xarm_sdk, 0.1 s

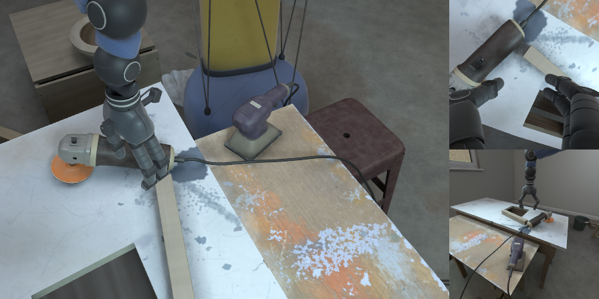R 841 -473 221, 2 -4 -100, 83 56 -1, 79, tips 0 -51 176, 15 50 178, -15 50 179. Camera 1474 -424 997, -62 14 -77, 22 98 0
arm.set_servo_cartesian([840.7, -473.2, 221.2, -179.5, 2.4, 124.2])
arm.set_gripper_position(442)
arm.move_thumb(0.0, -51.3, 176.1)
arm.move_index(15.2, 50.2, 178.2)
arm.move_middle(-15.2, 50.4, 178.6)

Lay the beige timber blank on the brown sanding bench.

arm.set_servo_cartesian([863.4, -464.3, 218.3, -179.9, 2.0, 133.7])
arm.move_thumb(0.0, -51.5, 176.1)
arm.move_middle(-15.2, 50.8, 178.6)
